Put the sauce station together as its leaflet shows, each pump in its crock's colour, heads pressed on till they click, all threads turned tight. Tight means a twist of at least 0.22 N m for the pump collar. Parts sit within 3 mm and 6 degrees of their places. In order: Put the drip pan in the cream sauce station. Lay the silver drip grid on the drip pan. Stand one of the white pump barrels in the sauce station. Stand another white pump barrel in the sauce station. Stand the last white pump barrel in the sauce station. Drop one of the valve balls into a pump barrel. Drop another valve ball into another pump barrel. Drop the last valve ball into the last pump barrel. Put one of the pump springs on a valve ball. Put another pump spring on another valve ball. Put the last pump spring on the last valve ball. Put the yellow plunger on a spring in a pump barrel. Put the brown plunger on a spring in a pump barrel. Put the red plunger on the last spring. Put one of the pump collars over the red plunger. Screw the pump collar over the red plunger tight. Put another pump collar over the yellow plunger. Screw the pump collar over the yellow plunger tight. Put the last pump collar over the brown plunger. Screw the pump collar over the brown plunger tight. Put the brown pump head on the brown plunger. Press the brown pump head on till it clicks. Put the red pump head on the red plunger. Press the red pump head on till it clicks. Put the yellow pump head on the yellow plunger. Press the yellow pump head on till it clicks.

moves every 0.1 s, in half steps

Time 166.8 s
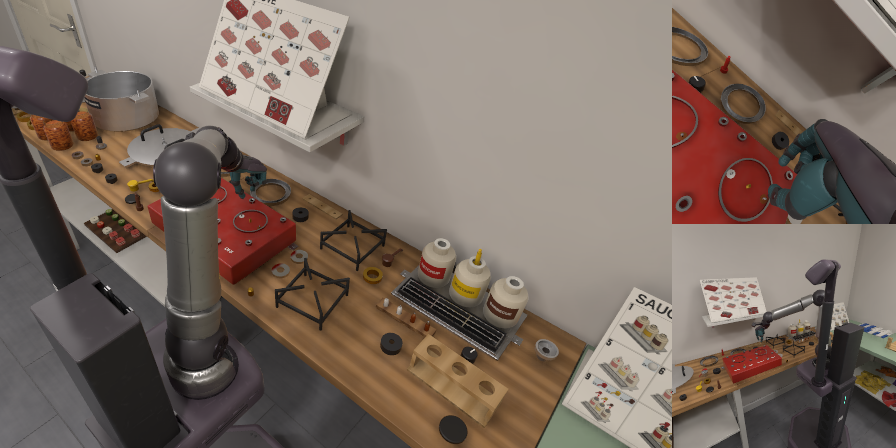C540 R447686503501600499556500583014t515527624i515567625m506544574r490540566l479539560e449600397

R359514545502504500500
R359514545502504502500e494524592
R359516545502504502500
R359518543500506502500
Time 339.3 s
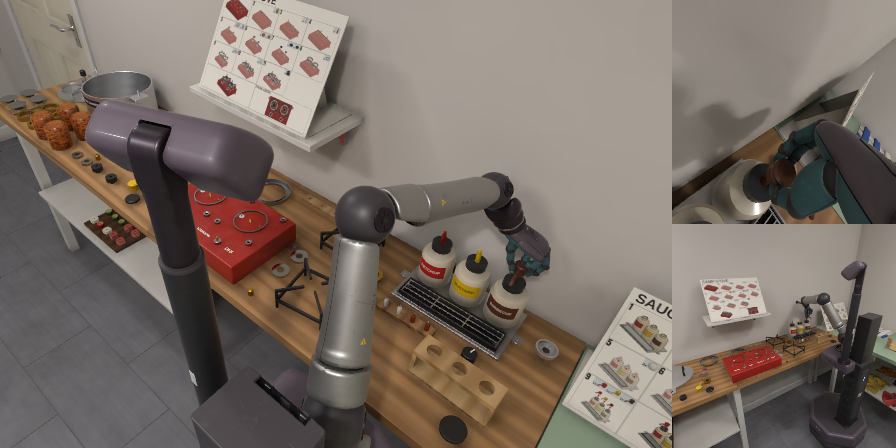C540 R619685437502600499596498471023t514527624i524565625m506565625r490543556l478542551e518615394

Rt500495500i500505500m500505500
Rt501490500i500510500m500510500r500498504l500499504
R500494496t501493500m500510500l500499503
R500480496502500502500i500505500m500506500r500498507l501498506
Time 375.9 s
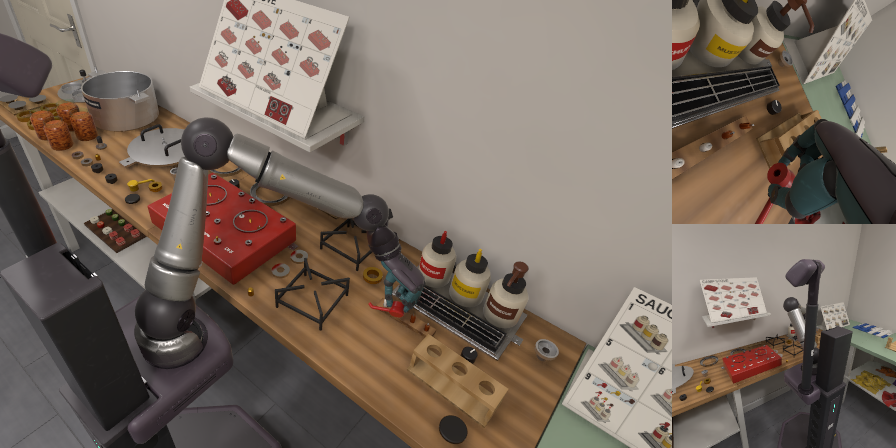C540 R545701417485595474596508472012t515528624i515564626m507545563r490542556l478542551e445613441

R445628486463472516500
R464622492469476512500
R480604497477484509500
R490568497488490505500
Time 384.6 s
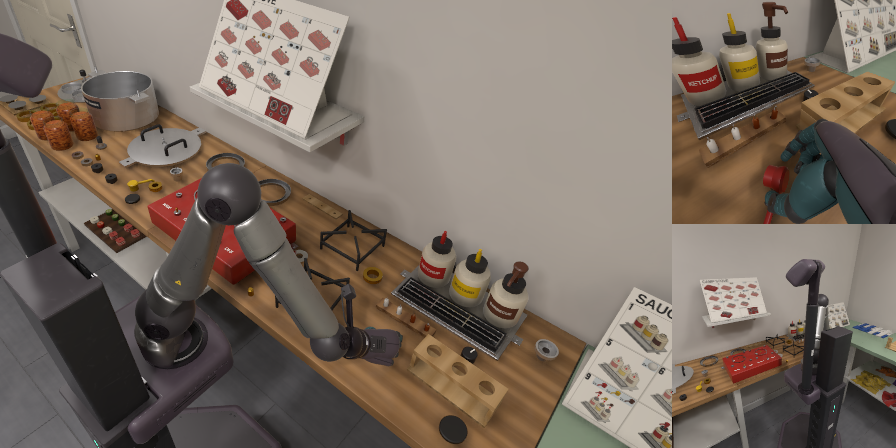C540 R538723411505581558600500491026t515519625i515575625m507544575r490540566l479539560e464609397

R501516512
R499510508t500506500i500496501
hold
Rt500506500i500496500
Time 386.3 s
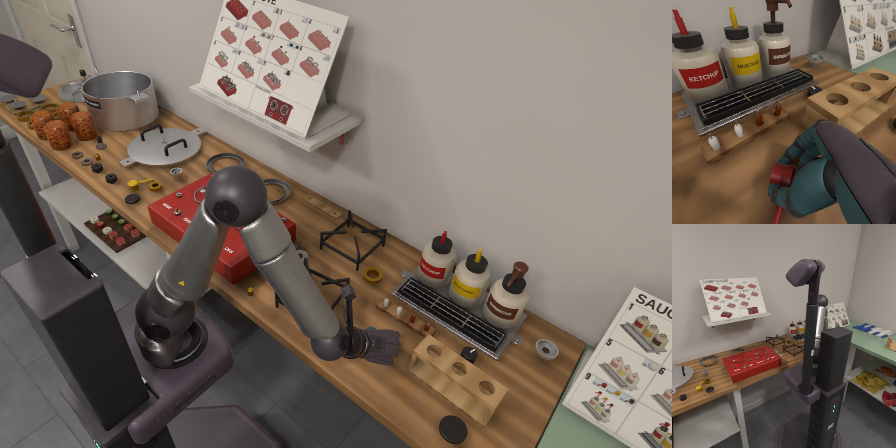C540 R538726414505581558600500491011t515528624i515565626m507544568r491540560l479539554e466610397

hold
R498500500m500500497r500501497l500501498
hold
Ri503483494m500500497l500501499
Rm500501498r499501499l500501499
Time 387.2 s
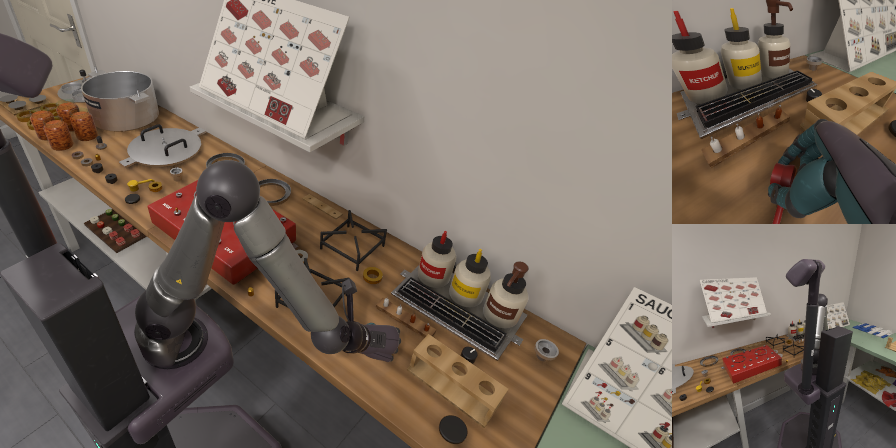C540 R538723414505584555599501490012t515528624i515564625m507545563r490542556l478542551e463608398

R498476506462518505500
R497484508455520507500
R498488506457520507500
R498492504461518507500e468488496
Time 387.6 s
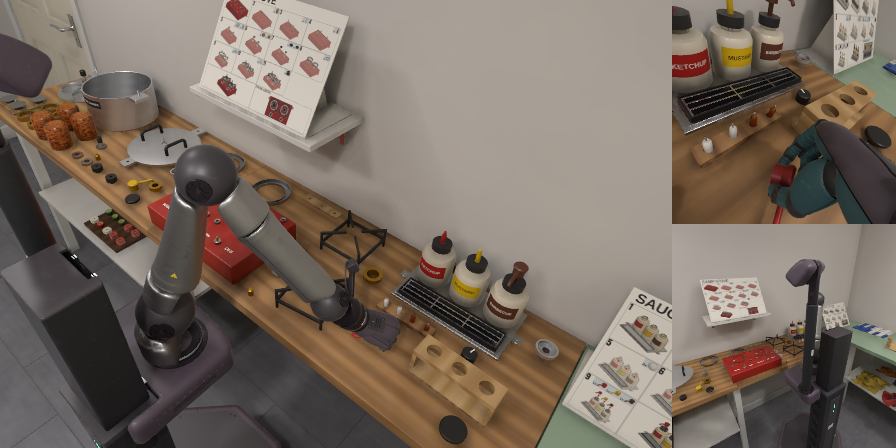C540 R538721414507593537598501481012t515528624i515564625m507545563r490543556l478542551e453604403

R500492502468514506500e480492469
R500492502469514508500
R500490502465514510500
R500490506461518511500
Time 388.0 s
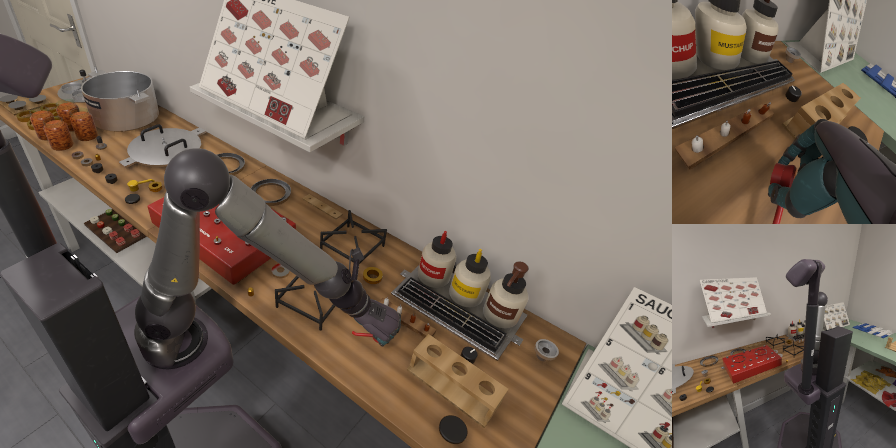C540 R538720414505599516596500471012t515528624i515564625m507545563r490543556l478542551e451604398

R497492508457520515500
R497492508455520517500
R496496506455520519500
R496500504455520519500
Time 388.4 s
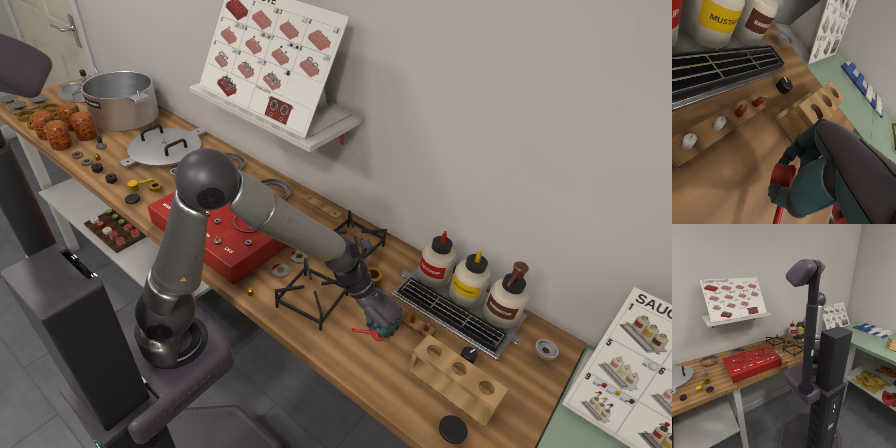C540 R538719414496600492592500461012t515528624i515564625m507545563r490543556l478542551e454605400

R498504504455522521500t503518495i502484495
R500508504454522523500
R500508504456522523500
R500510504458522525500
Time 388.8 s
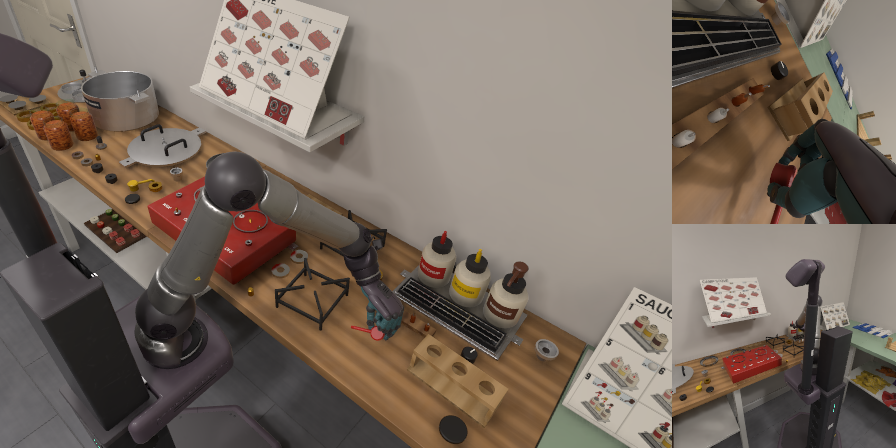C540 R537720414484595472588500452012t516528624i515564625m507545563r490543556l478542551e464609406

R500510502458520525500
R502510502458520527500
R504510502460520527500
R504512502462520528500
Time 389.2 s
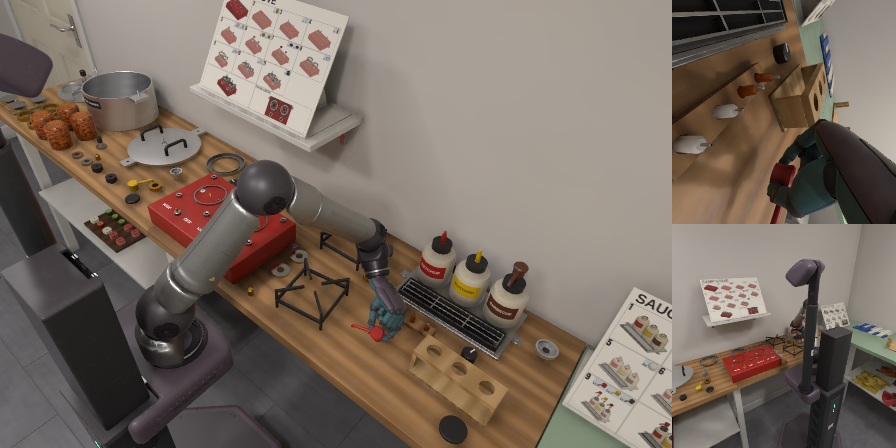C540 R537721414466581453581500441012t516528624i515564625m507545563r490543556l478542551e475618413

R502520500470516522500
R500528500479512517500
R498524500
hold
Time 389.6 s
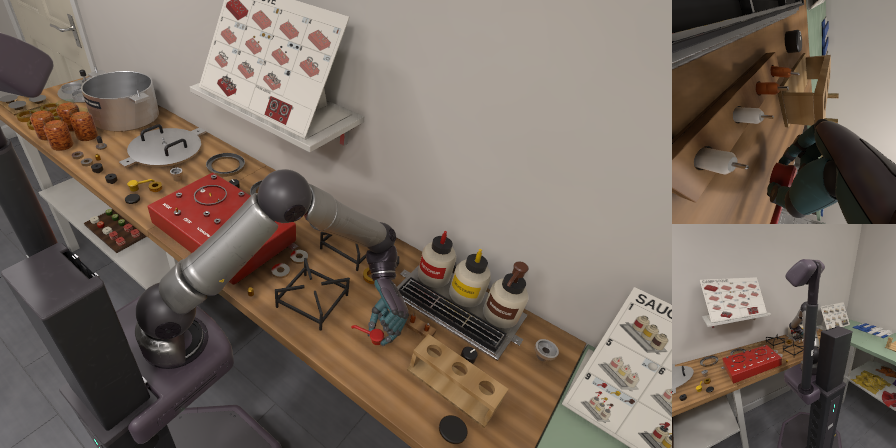C540 R537724414456572447577500436012t516528624i515564625m507545563r490543556l478542551e483626419

hold
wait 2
R500500500
R500504500t501518495
R500508498
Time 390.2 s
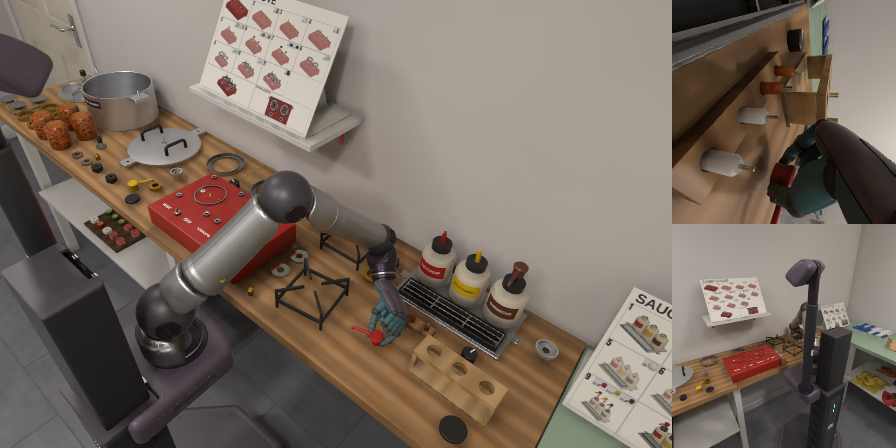C540 R537725414455572447577500436012t516528624i515564625m507545563r490543556l478542551e484627419

R498510498
R498508498
R498508498
R498506500
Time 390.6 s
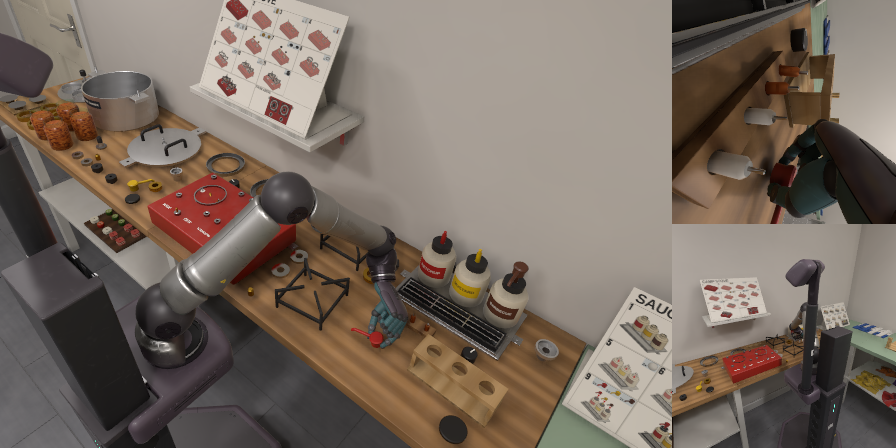C540 R537727414455572447577500436012t516528624i515565625m507545563r490543556l478542551e484628420

R498508500
R498506500
R498506500
R498504498
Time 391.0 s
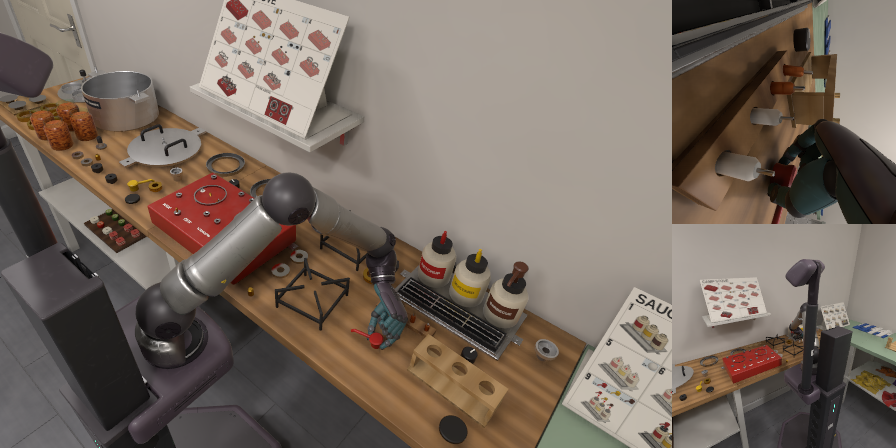C540 R537728414455572447577500436012t515528624i515565625m507545563r490543556l478542551e485628420

R498504498
hold
R498498498
hold
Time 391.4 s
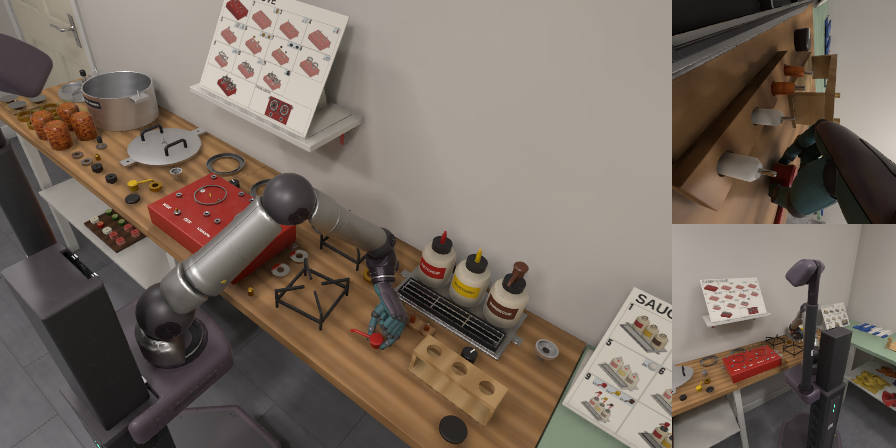C540 R537728414455572447577500436012t515528624i515565625m507545563r490543556l478542551e485628420

hold
hold
hold
hold
Rt501514496i502487496
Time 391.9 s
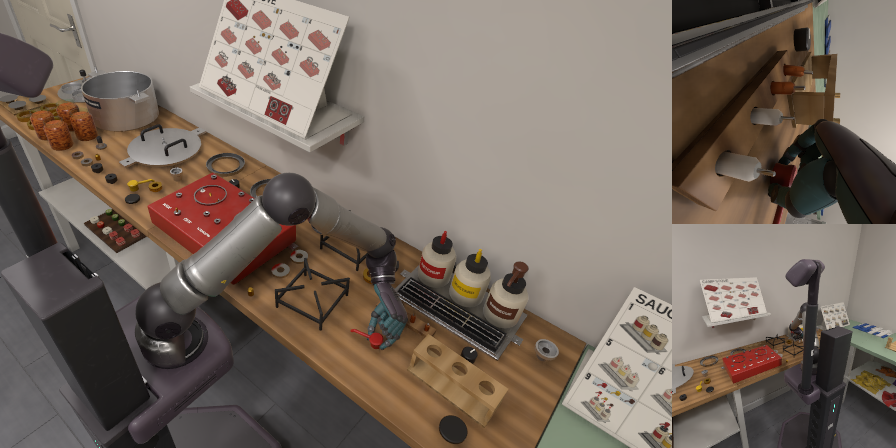C540 R537728414455572447577500436012t515528624i515565625m507545563r490543556l478542551e485628420

Rt501505499i501495499
Rt500499500i500501500
Rt500497500i500503500
R498500500t500495500i500504500
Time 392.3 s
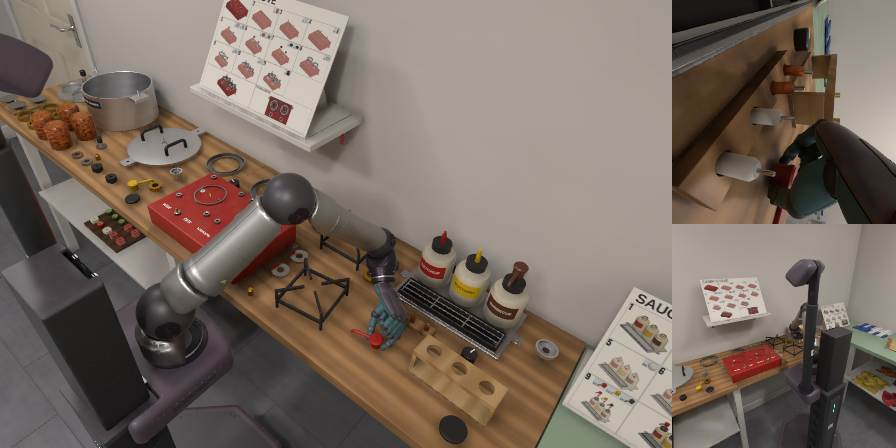C540 R537728414455572447577500436016t515526625i515567625m507545563r490543556l478542551e485628420

Rt500489500i500511500m500499504r500499502l500500502
R500496502t500491500i500509500m499500506r500498506l501498505
R504490506i500507500m499500506r500498504l501497505
R509482511t500498500m499500506r500498507l501498505
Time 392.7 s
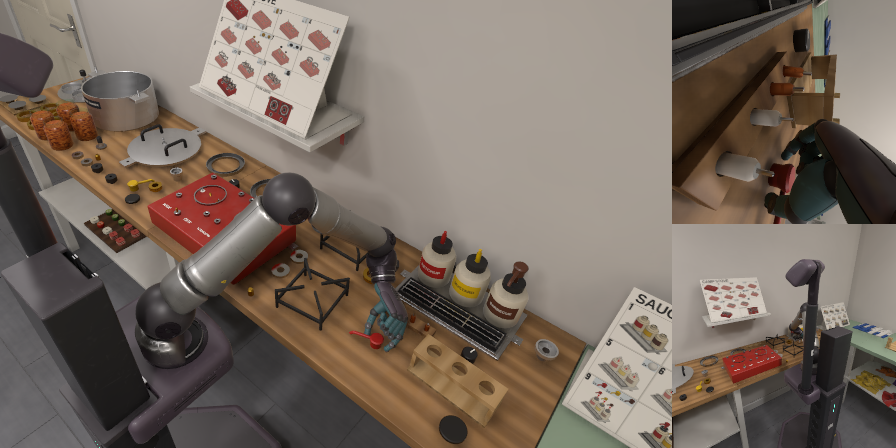C540 R538728414455572447577500436029t515517624i515577625m506544569r490541561l479540556e485628420

R513476515i500500499m500499505l500500503
R515472519t500501500i500499500m500499504r500499504l500500502
R515472519r500500502l500500502
R511478515m500500501
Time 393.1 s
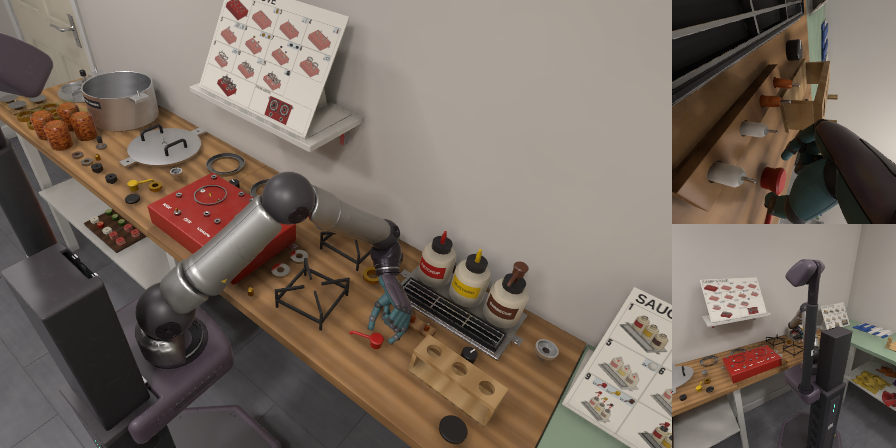C540 R540723417455572447577500436028t515517624i515576625m506543574r490540565l478539559e484628421

R505486508
hold
hold
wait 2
Rt500497501i501505501m500500505
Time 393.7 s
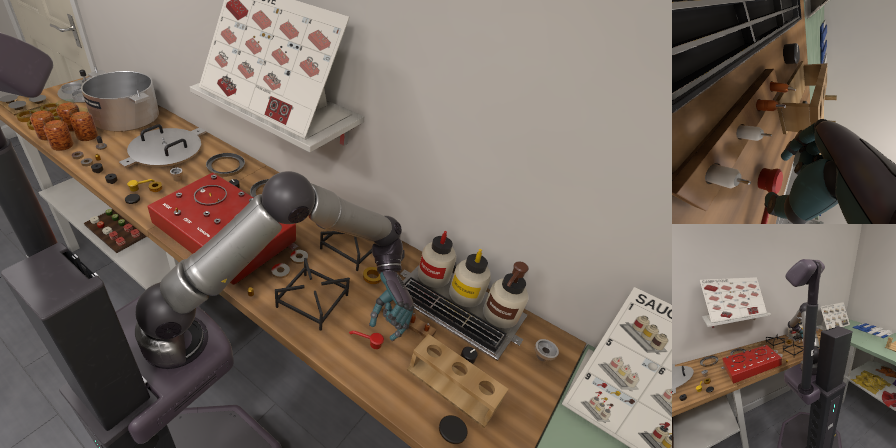C540 R541722418455572447577500436028t515517625i515576626m506543574r490540566l478539559e484628421

Rt500488502i503514502m499502521
Rt500478500i506523500m498522542
Rt501475498i506524498m500555545
Rt501481497i506516497m501552531
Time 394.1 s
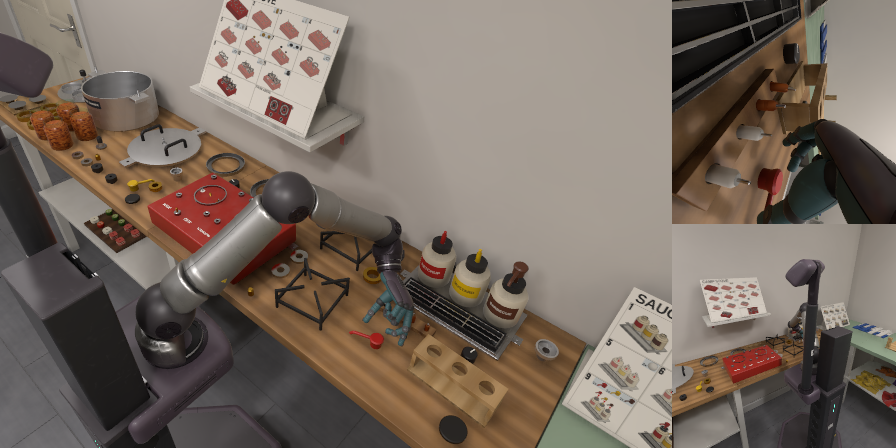C540 R541722418455572447577500436080t515494625i521601625m505576622r490540566l478539559e484628421

Rm502540509
Rm501519500
hold
R498496498t499505501i500495501m500493500
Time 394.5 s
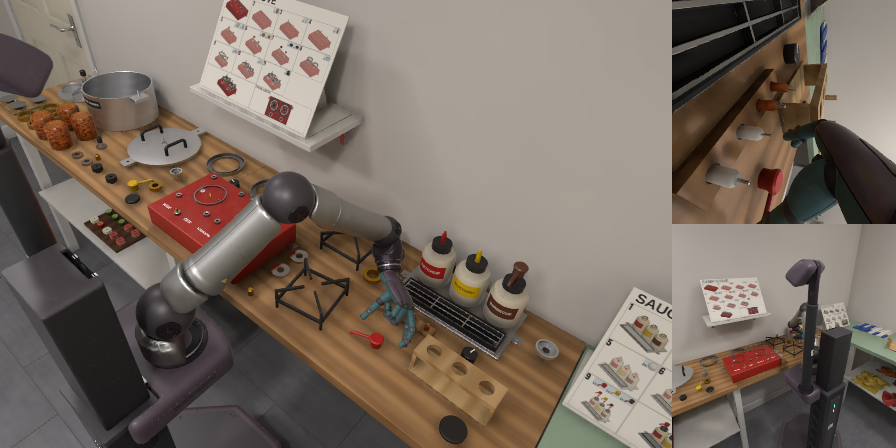C540 R541722418455572447577500436096t516488623i524606624m506605625r490540566l478539559e484628421

R498486498504504496500t499516501i500488501m500488500
R498476496507510492500t500516501i500487501
R498470494513520487500t500513500i500488500m500488500
R497472492519528481500t500512500i500489500m500488500
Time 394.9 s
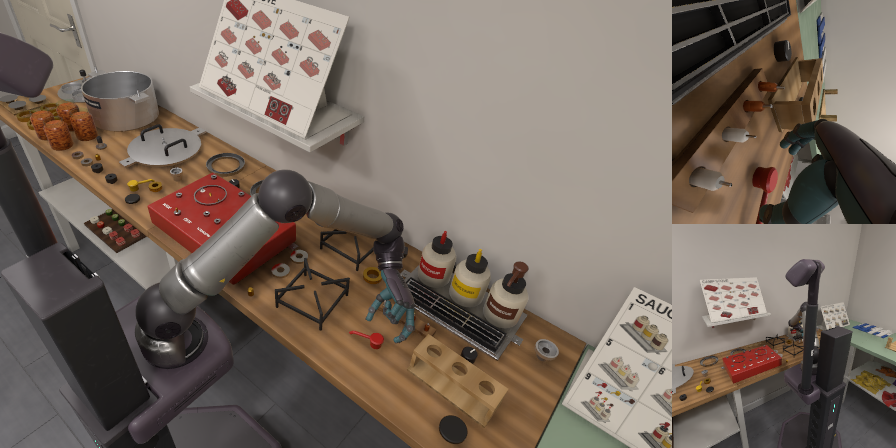C540 R541719418455576453573500431070t515505624i523590626m506589625r490540566l478539559e483627420

R493474489522534475500t500513500i500489500m500488500
R489478487524536474500t500506500i500489500m500490500
R487482487522538471500t500504500i500496500m500495500
R485484485522538471500t500503500i500495500m500496500
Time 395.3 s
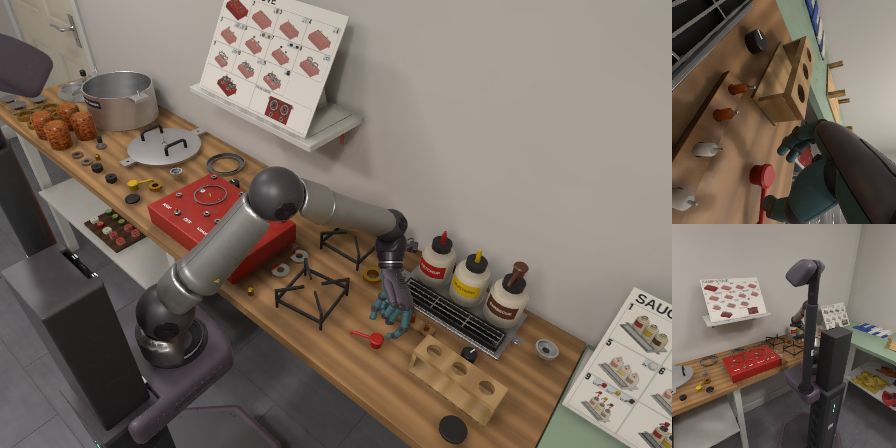C540 R539717417460587471558500418050t515514624i523579626m506578625r490540566l478539559e480622415

R483486483520538469500
R481488483518538469500t500501500i500498500
R481492483516538469500t500506499i500496499m500496499r500500499l501500499
R481496483514538467500t500501500i500499500m501500500r500500501l501500500
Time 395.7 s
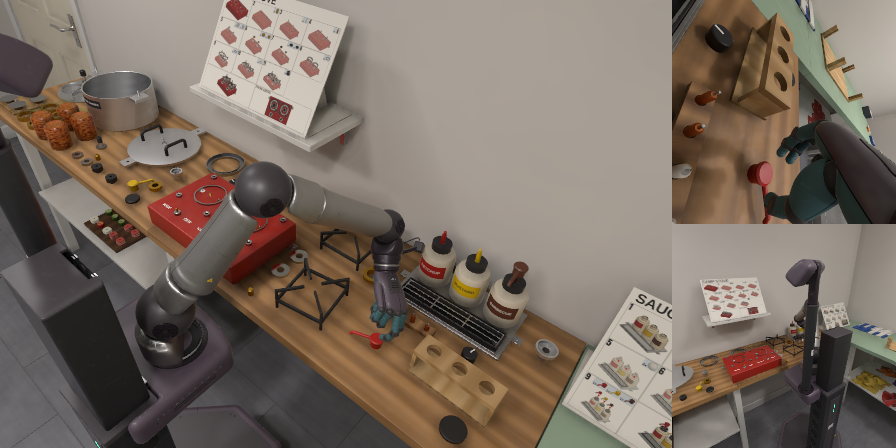C540 R537715415471595488540500408042t515518624i523576625m506575625r490540565l479539559e475617411

R481502485512538467500m500501500
R481506485510538467500r500500501
R483508487508538466500
R485510489506538466500
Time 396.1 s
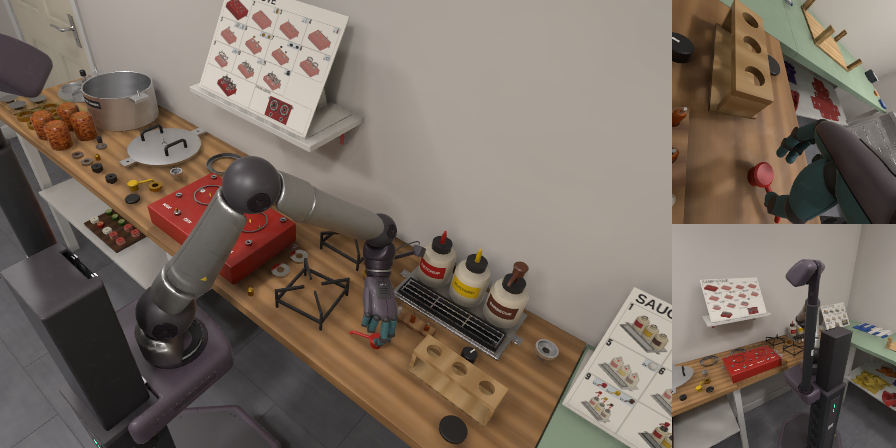C540 R535717413487599498520500402044t515518624i524576626m506576625r490540566l479539559e470613409

R488512493504532470500
R490510495504526476500
R494506498
R496502498501508492500
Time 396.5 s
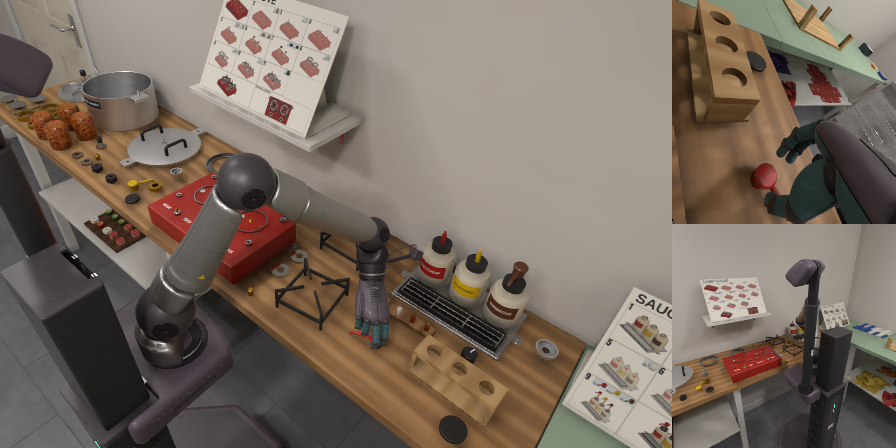C540 R535718413499600500506500400044t515518624i524576626m506577625r490540566l479539559e468612410

R498500500
hold
hold
hold
R504512498
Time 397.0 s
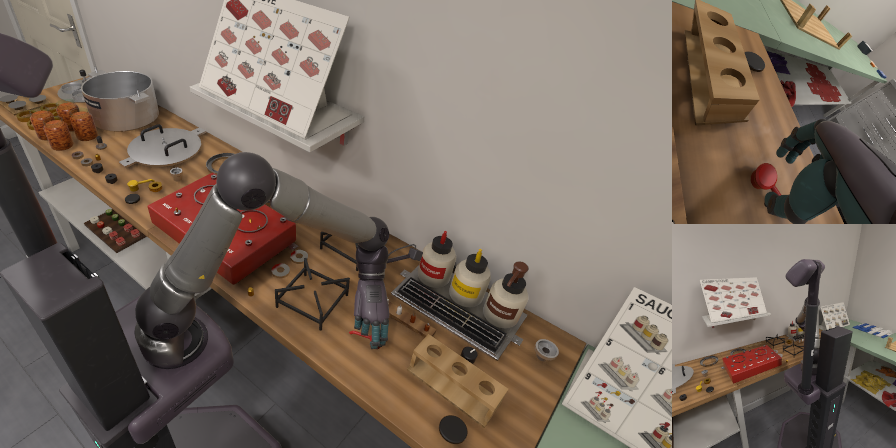C540 R535718413500600500506500400044t515518624i524576626m506577625r490540566l479539559e468612410

R508524501
R510536501
R508542501
R504538498
